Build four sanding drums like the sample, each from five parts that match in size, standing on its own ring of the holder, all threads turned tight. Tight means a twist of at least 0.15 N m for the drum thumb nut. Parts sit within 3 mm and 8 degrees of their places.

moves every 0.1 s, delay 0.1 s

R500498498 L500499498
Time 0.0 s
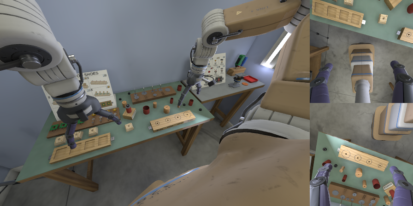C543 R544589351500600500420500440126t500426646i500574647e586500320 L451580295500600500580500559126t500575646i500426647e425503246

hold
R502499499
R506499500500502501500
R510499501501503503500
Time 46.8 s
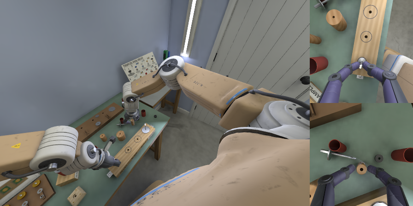C543 R462645355484596525585500553026t500478646i500521647e517546333 L451634291508596528592504460004t500510646i500489648e405539250

Rt500504500i500495500 L500478499t500509500i500491499
Rt500504500i500495500 L499466498t500506500i500494500
R500497498t500499500i500499499 L495458497500498500500t500501500i500498500
R500490498t500503499i500494498 L483461493500492500500
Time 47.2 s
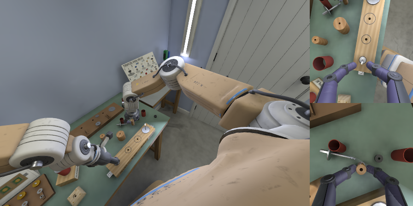C543 R462645355484596525585500553019t500482646i500517647e517546333 L451623291507596528592505460021t500519646i500481647e404533249

R499481495500499500500t500506498i500489496 L469468488500486500500i500501500
R496474483500495500500t500509497i500488495 L458484482500482500500
R492470471500491500500 L452499478499479500500
R491469463500488500500t500509497i500488496 L455507478499480500500
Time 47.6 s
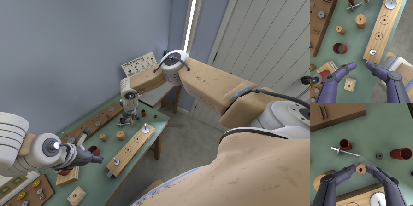C543 R460636350483595524582500557017t500482646i500515646e518541333 L436613285501596529598504482020t500518646i500482647e396523240

R490468457500486500500 L462508480500483501500e481503481
R491470454500485499500 L474506484500488501500
R492474452499484499500 L484503490500492500500
R493479448499484500500 L492501495
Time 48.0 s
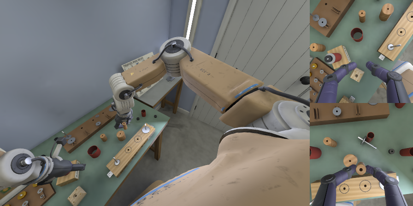C543 R455624331478595520568500574016t500483646i500515646e517532332 L421617278495596529600504504020t500518646i500482647e387525232

R494485447500484500500
R496489446500483499500 L501499499
R497491447499484499500
R498494453499486500500
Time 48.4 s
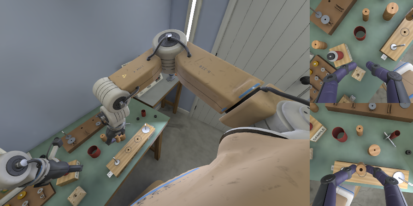C543 R453618311474595515550500587016t500483646i500515646e511526326 L419617278494596529600504506020t500518646i500482647e385525230

R499497459500488500500
R500498471500491500500
R501498481499494500500
R501498490499497500500
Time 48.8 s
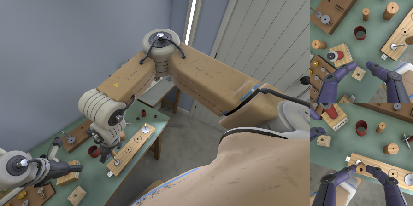C543 R452617293472595510533500595016t500483646i500515646e504525321 L420617278494596529600504506020t500518646i500482647e386525231

hold
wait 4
R502499500 L501499499
hold
hold
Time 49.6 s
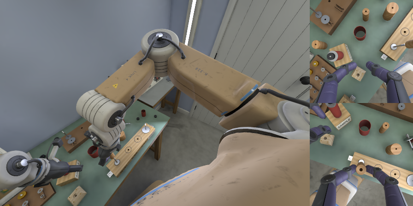C543 R452617292472596509531500595016t500483646i500515646e504525320 L419617278494596529600504506020t500518646i500482647e385525230

L501498499
hold
R502502500
R502506501500499501500
R502507501500503501500
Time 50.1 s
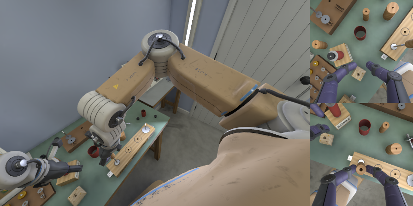C543 R452618292472596509531500595016t500483646i500515646e504526320 L419617278494596529600504506020t500518646i500482647e385525230

R502507500500509501500
R501510499501511501500
R501517498501510500500
R501521498500510500500
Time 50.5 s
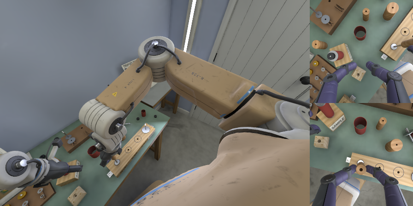C543 R452623292472595513542500591016t500483646i500515646e502529319 L419617278494596529600504506020t500518646i500482647e385525230

R501522499500510500500
R501518499500509500500
R502512500500509501500
R502509499500509501500
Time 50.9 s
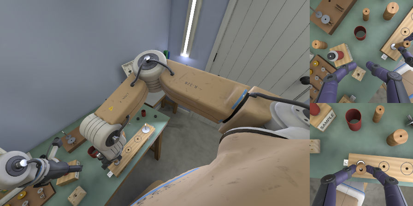C543 R452632292475595516555500584016t500483646i500515646e498536316 L419617278494596529600504506020t500518646i500482647e385525230

R501508499500509500500
R501508499500508500500
R501506499501506500500
R502504500501504500500
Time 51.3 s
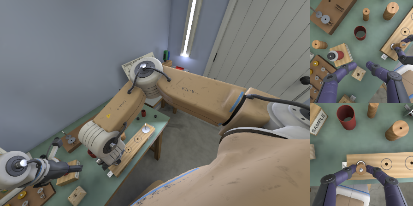C543 R452636292477595519565501576016t500483646i500515646e496540314 L419617278494596529600504506020t500518646i500482647e385525230

hold
hold
Rt500506498i500491497 L492499500500497500500
R501499500500499500500t500502499i500497499 L481499501500493500500
